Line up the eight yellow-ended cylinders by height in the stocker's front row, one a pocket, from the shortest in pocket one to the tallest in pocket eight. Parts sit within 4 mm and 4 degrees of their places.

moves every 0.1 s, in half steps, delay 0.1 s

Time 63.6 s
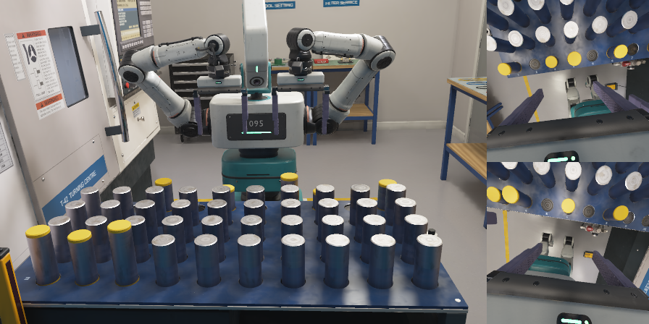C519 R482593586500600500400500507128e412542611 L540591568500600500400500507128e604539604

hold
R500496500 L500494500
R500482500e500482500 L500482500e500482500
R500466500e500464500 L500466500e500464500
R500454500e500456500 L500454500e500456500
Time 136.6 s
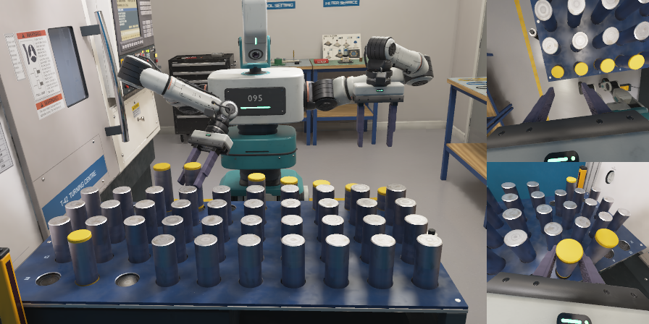C519 R456623551458564436417500555050e420544585 L591598554500600500400500507070e637554609

R503506505e506504496
Re503504499
hold
R503494505
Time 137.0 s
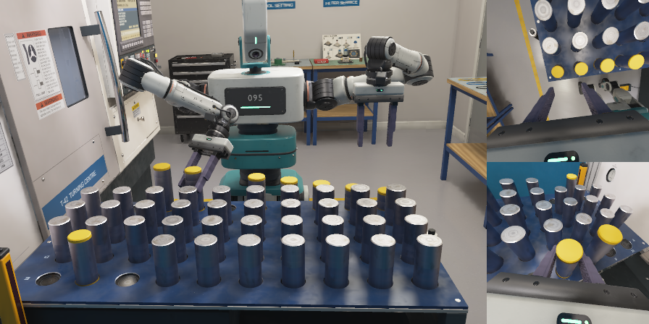C519 R456625551458564436417500555050e420545584 L591598554500600500400500507070e637554609

hold
R501502503500500500520
R501500503
R501498503
hold
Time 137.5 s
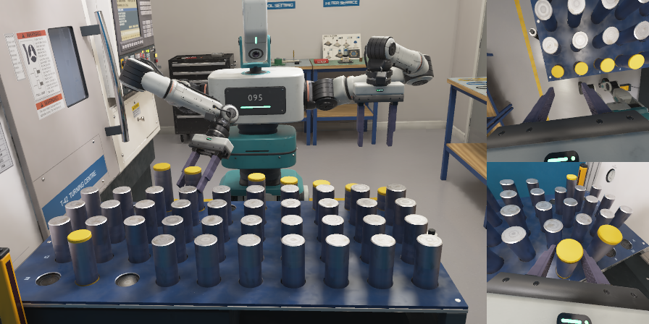C519 R457624551458564436417500555070e420545584 L591598554499600500400499507070e637554609

hold
hold
R499498502
R499480502e494480513
R500456500
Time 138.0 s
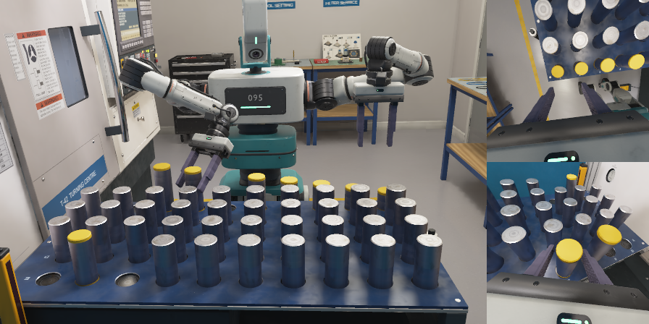C519 R456623551458564436417500555070e420543585 L591598554500600500400499507070e637554609

R500430500
R501414498
R496412492
R492416487500500500500e473466544
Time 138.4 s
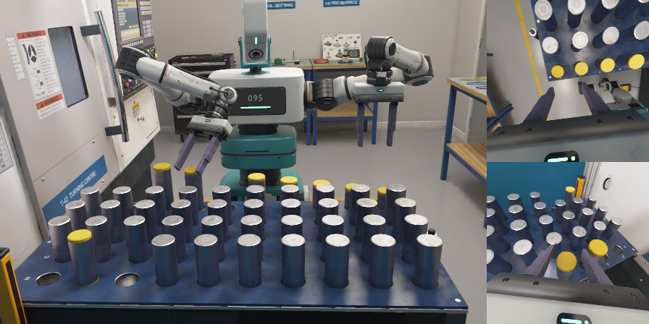C519 R456606550458564436417500555070e414536593 L591598554499600500400499507070e637554609

R485424476500498500500e469476542
R480434466e467488535
R474446453500496500500e465500528
R468458445501496498500e465508524
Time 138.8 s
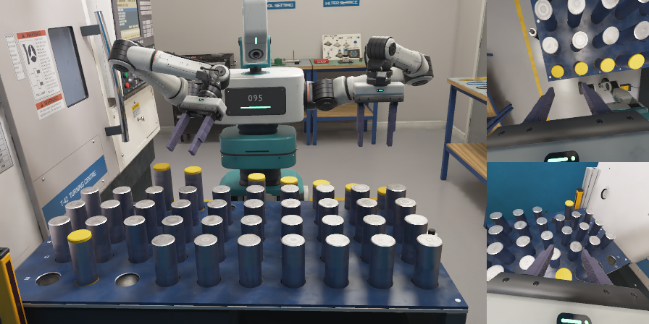C519 R452591543460565436415500553070e407533601 L591598554499600500400499507070e637554609

R461466434501494498500e468516519
R456474424500494500500e470520513
R452484416502494501500e472524508
R450492411501492498500e476526502
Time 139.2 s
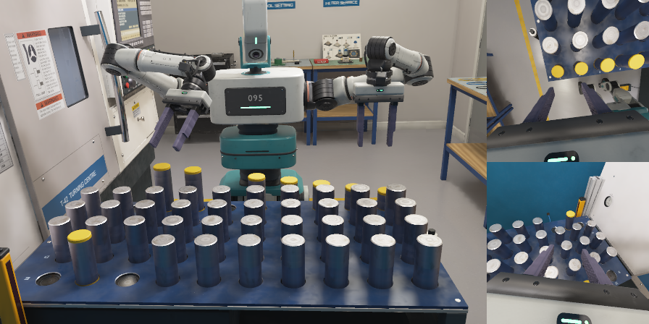C519 R443585527463567435413500550070e401537604 L591598554499600500400499507070e637554609

R448500409501492498500e480526497
R446506408500492500500e488526492
R448512409500492500500e494526487
R448514409501492498500e499524485
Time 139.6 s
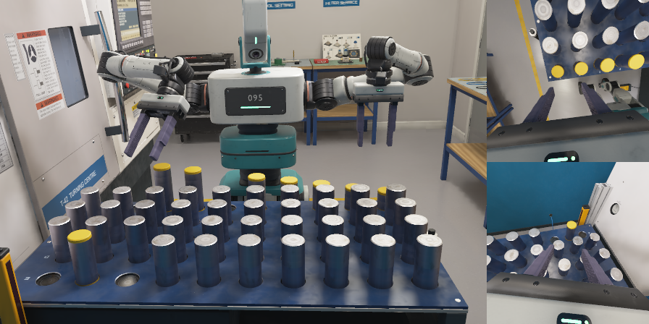C519 R431586507467568434411500545070e398542602 L591598554500600500400500507070e637554609

R448514409501492498500
R448516409500492500500
R448518409500490500500
R450520409501490498500
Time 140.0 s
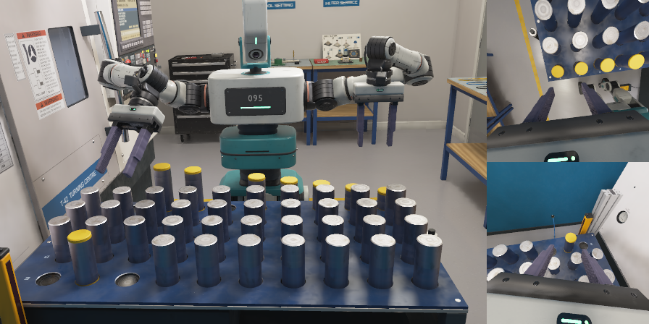C519 R419589487472569434408500539070e400548596 L591598554500600500400500507070e637554609

R450524409501492498500e530526460
R454528411500492500500e542528451
R458530418500494500500e548532451
R464536431500494500500
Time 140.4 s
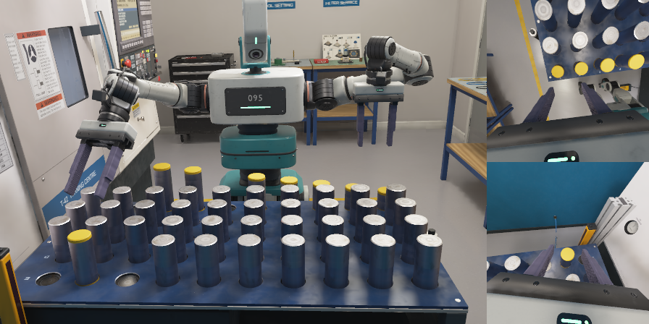C519 R408595468476571434406500534070e409554586 L591598554500600500400500507070e637554609

R478542453
R491548476
R499544489498498499500
R501534496
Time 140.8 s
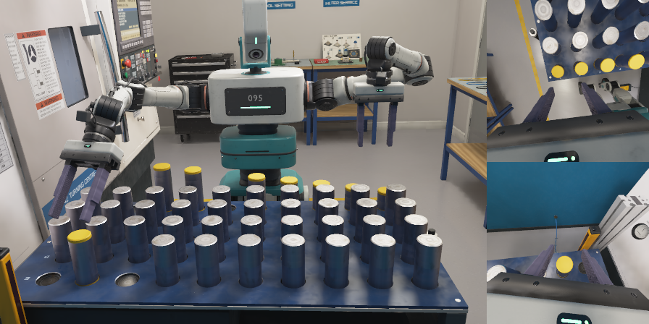C519 R405604462478571433405500532070e413561582 L591598554500600500400500507070e637554609

R503518499
R502506501
R502500501
hold
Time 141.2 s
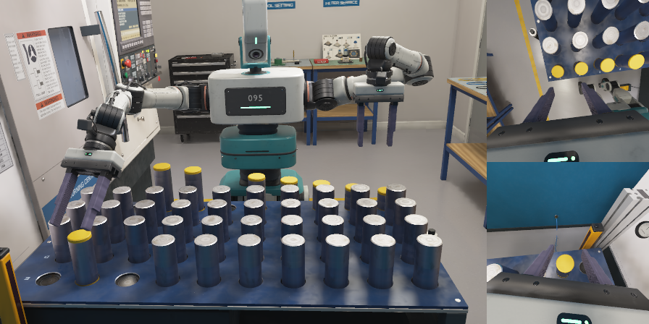C519 R405607462478571433405501532070e412562582 L591598554499600500400499507070e637554609

hold
hold
R501500498
R501502498
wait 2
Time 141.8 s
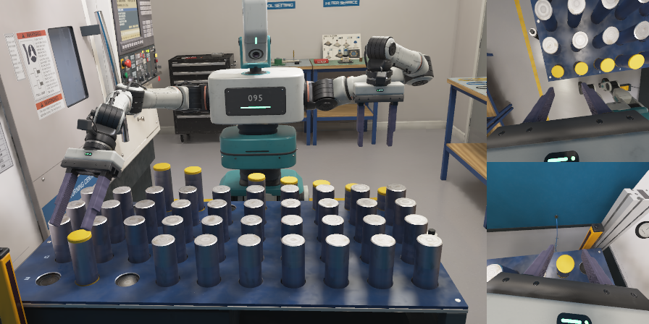C519 R405607461478571433405501532070e413562582 L591598554500600500400499507070e637554609

hold
R500526500
R501554498
R501576498
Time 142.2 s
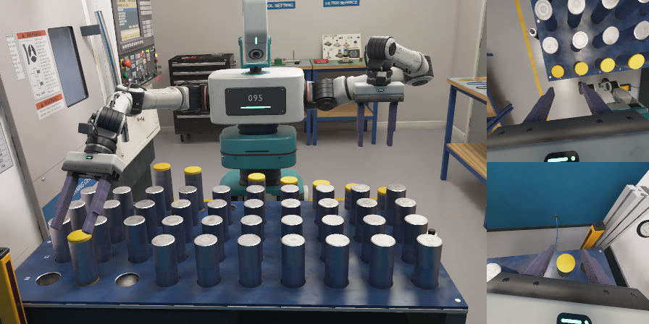C519 R405613461478571433405501532070e412565581 L591598554499600500400499507070e637554609

R500578500
R499566502e497524497
R500546500500500500466e503512497
R502526501e503506497
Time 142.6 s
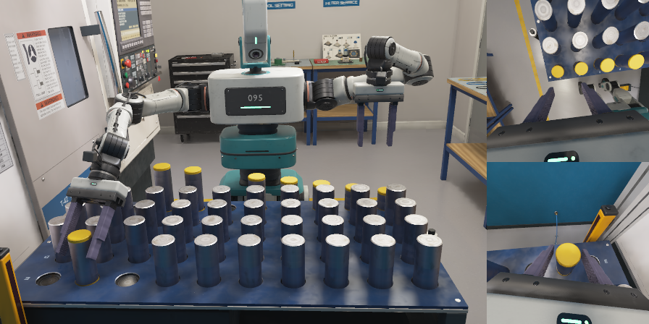C519 R405627461478571433405500532070e412570581 L591597554500600500400500507070e637554609

R502512501e501506498
R500504500
hold
hold
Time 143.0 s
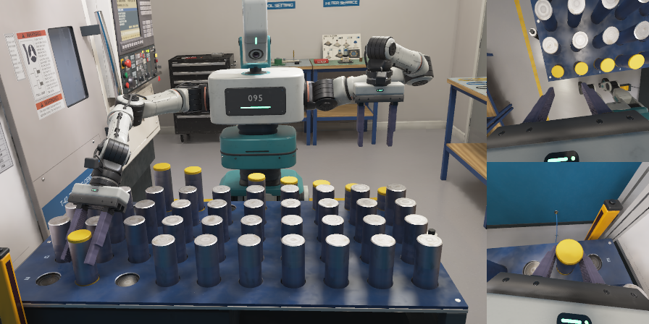C519 R405628461478571433405500532050e412571581 L591598554499600500400499507070e637554609

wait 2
R500478500
R500454500
R502418501
R506382502
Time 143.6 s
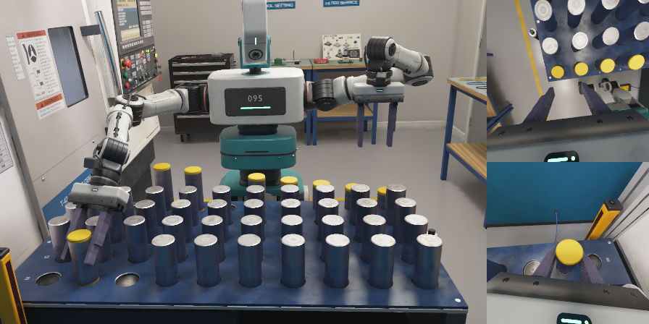C519 R405626461478572434405500532050e412569581 L591598553500600501400500507070e637554608

R515368513
R518380521e494444513
R523398525e489448520
R528414535e484452522
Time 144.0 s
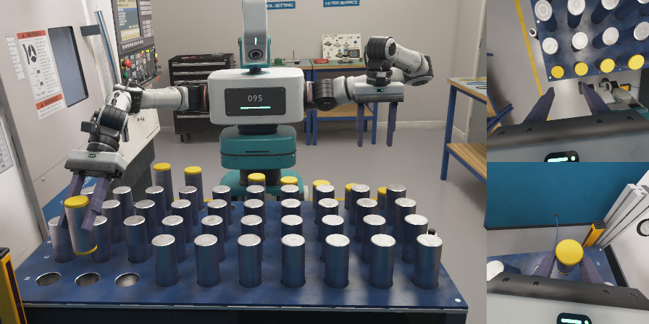C519 R408604464478572434405500532050e411558584 L591598554500600500400500507070e637554609

R538428544e478458528
R547438554e475462530
R557456563e474466533
R562466572e474468533
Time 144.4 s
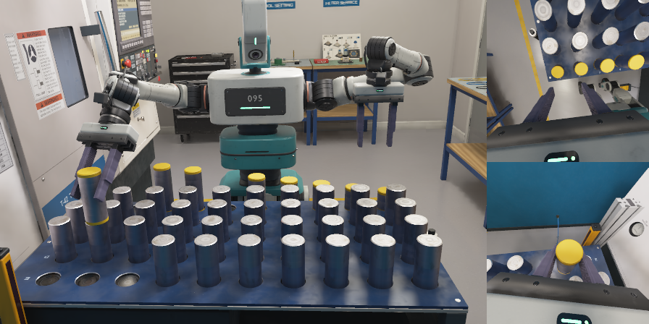C519 R416593474478571434405500532050e405551590 L591598554500600500400500507070e637554609

R567480577e477474532
R570482581e482476528
R573488584e488478523
R573486584e494478519
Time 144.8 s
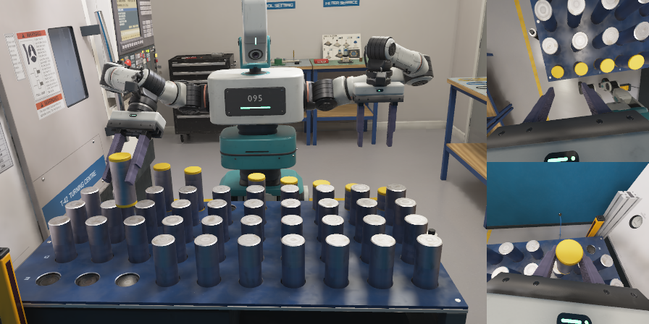C519 R430591490478571433405500532050e401546596 L591598554500600500400500507070e637554609

R571486583e499478515
R571488583e505476510
R573488584e511476506
R573488584e518474502
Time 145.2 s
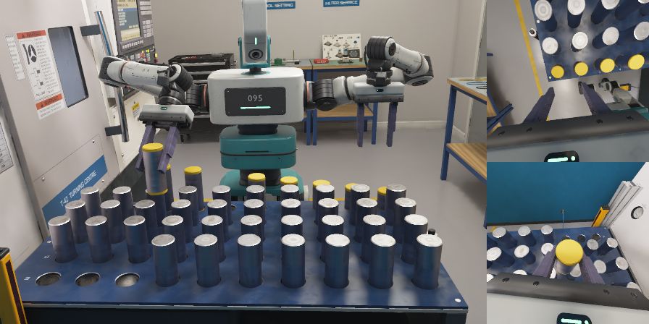C519 R445592507478571433405500532050e401542599 L591598554500600500400500507070e637554609

R574488582e523472499
R572488581e531470496
R571490583e536470493
R569492582e540468493
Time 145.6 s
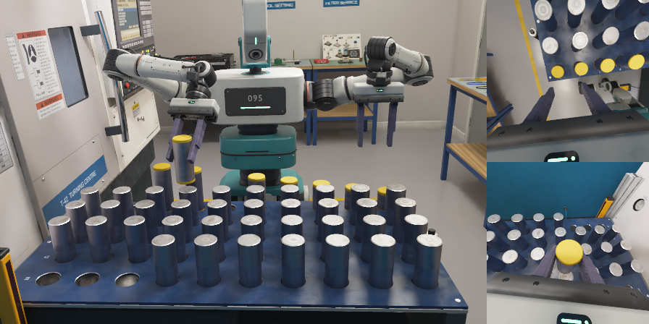C519 R461592525478571433405500532050e407536597 L591598554500600500400500507070e637554609

R567500577e547472486
R562508572e552476484
R553522562e551484481
R542534552e549494479
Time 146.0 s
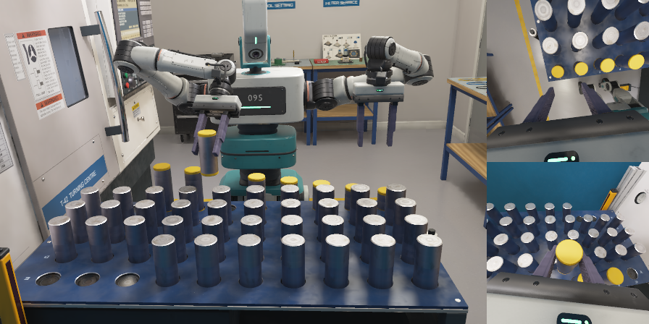C519 R475595541478571433405500532050e418531594 L591598554500600500400500507070e637554609

R533548541e546504475
R524558529e541514472
R513562517e533522471
R505560510e525524475
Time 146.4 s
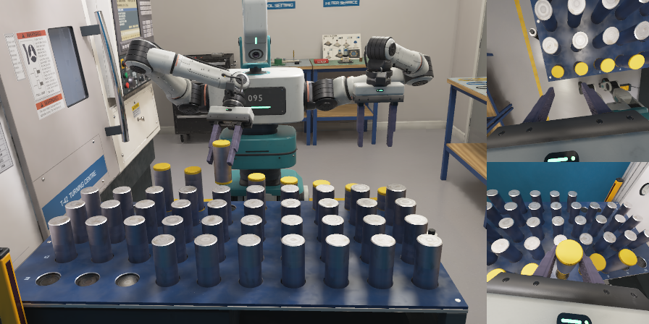C519 R481608548478571433405500532050e427535587 L591598554500600500400500507070e637554609

R502544507e516520482
R503524505e510514491
R501504504e504504499
R501494504e501498503
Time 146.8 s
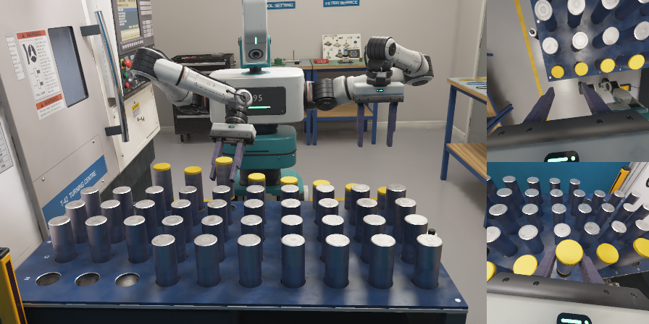C519 R482619548478571433405500532050e430538584 L591598554500600500400500507070e637554609

Re501496503
hold
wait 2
R501490504
R500488506
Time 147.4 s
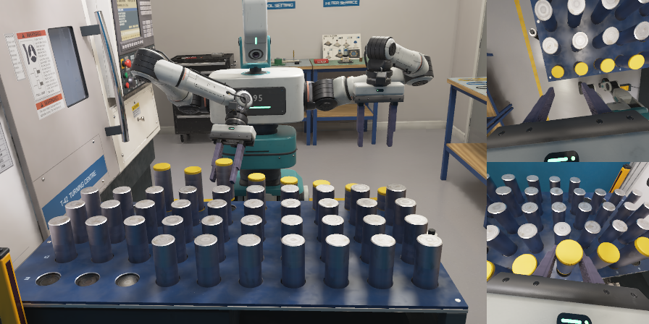C519 R481619548478571433405500532050e429538584 L591598554500600500400500507070e637554609

hold
hold
hold
R501510503
R503528505
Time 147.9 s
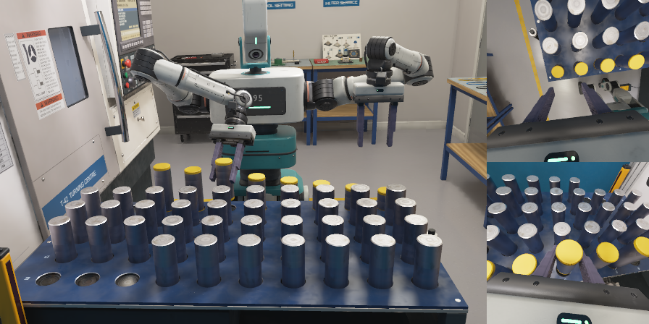C519 R481619549478571433405501532050e430539584 L591598554500600500400500507070e637554609

R502534507
R503524505e514512490
R501514504e510508495
R501506504e507506498
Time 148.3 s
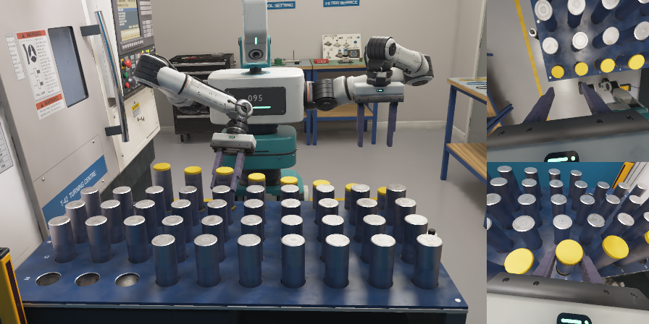C519 R481627549478571433405500532050e432543580 L591598554500600500400500507070e637554609

Re504500501
hold
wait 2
R499500502500500500520
R499498502
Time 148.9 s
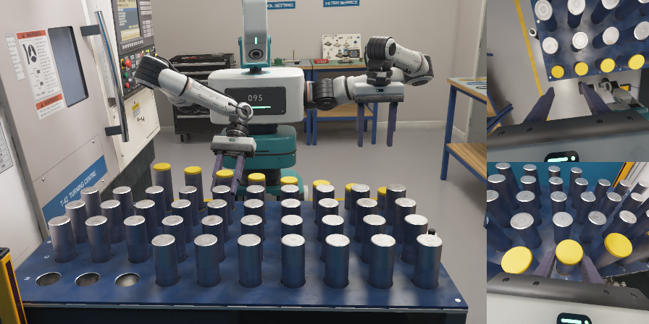C519 R481628549478571433405500532050e433543580 L591598554500600500400500507070e637554609

hold
hold
hold
R499498502
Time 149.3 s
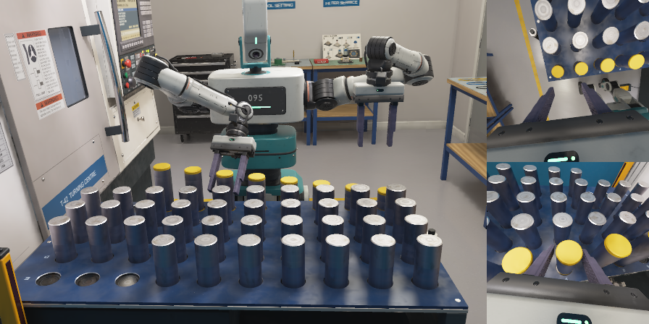C519 R481627549478571433405500532070e432543580 L591598554500600500400499507070e637554609

R500480500
R500454500
R501426503e479458531
R501408503503500499500e473450542
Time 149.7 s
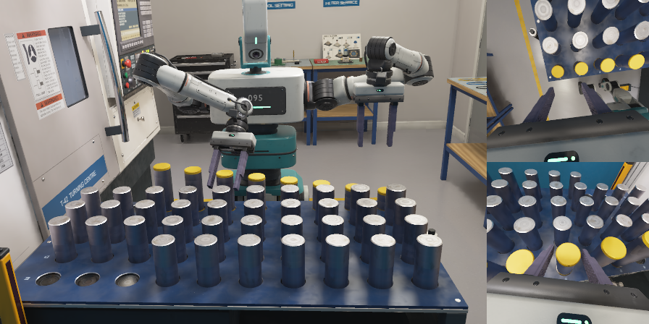C519 R481621549478571433405500532070e429538584 L591598554499600500400499507070e637554609

R502398507505500497500
R501400515509500497500
R502418524514500496500
R502442530519502494500
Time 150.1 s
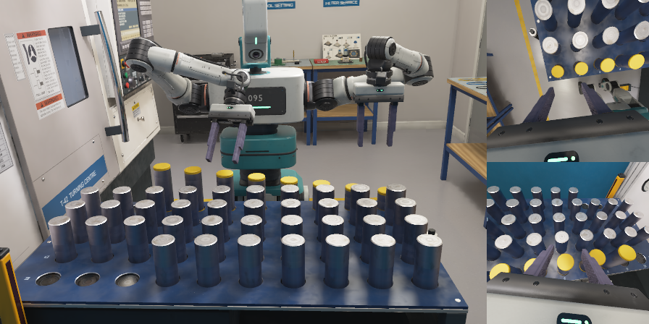C519 R482599552480575437405501532070e422530593 L591598554499600500400499507070e637554609

R504472537524502491500
R505496542526500492500
R504510544528500492500
R505514542526500492500e485508501
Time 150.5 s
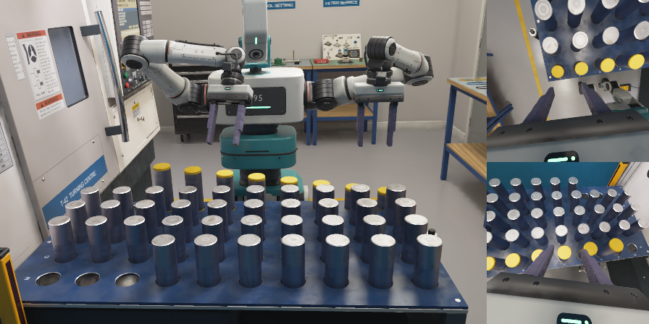C519 R483594560484586451405501532070e418531595 L591598554499600500400499507070e637554609

R504512533520500492500
R501506522512500496500
R501504511507500498500
hold
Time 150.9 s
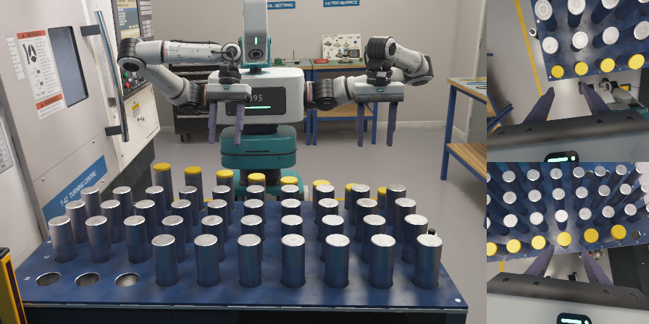C519 R483596567488592463405501532070e416532595 L591598554500600500400499507070e637554609

hold
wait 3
R499502497
hold
hold
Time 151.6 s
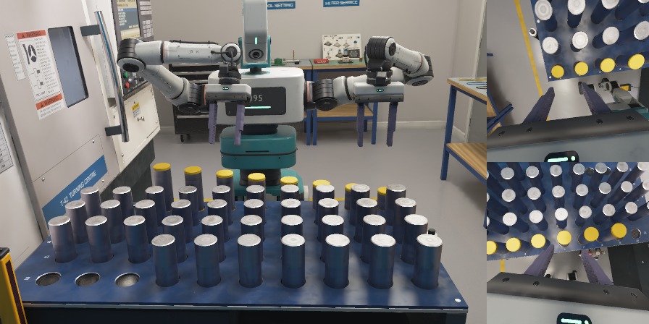C519 R483597566488592464405501532070e416532595 L591598554499600500400499507070e637554609

hold
hold
hold
hold
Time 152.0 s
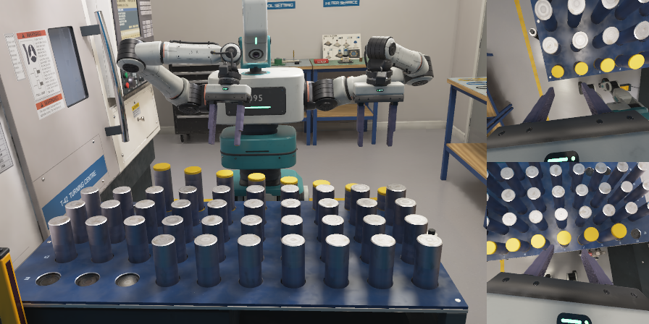C519 R483597566488592464405501532070e416532595 L591598554500600500400499507070e637554609

hold
hold
hold
hold
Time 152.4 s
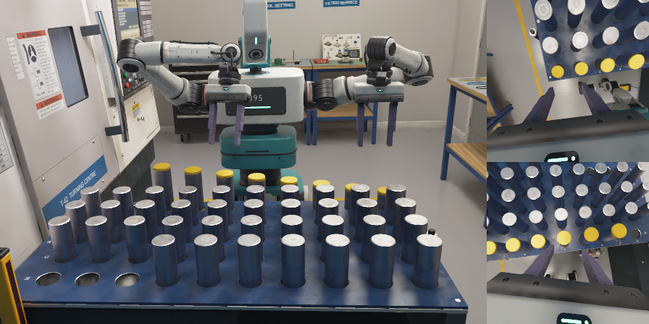C519 R483597566488592464405501532070e416532595 L591598554500600500400500507070e637554609

done
